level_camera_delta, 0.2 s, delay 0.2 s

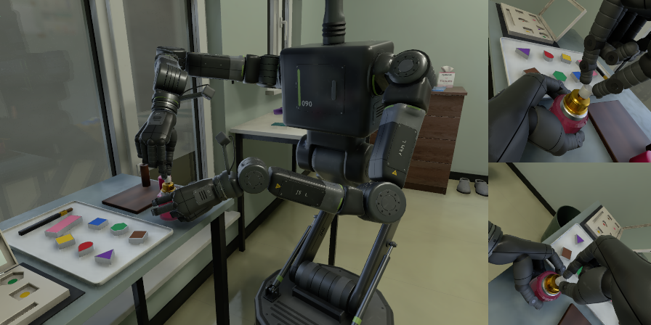R -185 255 702, 0 100 -1, -20 -1 -98, 0, tips 15 38 125, 16 58 126, 7 44 74, -10 40 66, -21 39 59. L -192 335 707, -71 45 54, 60 0 80, 39, tips 15 -20 124, 24 -72 125, 6 -76 125, -10 -43 56, -22 -42 51. Base. Camera 369, -1 32 95, 100 2 0

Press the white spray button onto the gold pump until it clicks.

R500509500500500500500t501509497i502489497m500500498r500500498l500500498 L500500500500500500485t501488498i499504499m499508498r500500500l501500500 B500500500
